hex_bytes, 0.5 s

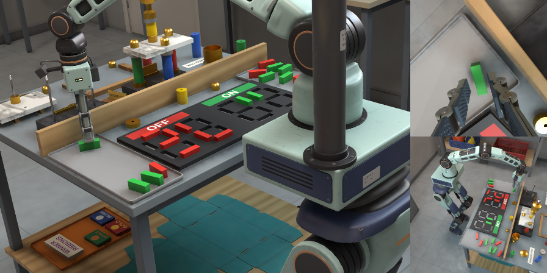R -352 695 1529, 0 100 0, -28 0 96, 30. Base. Camera 750, -4 43 90, 100 8 0

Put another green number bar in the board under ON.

7F97FF8C4800800800ED4800800800
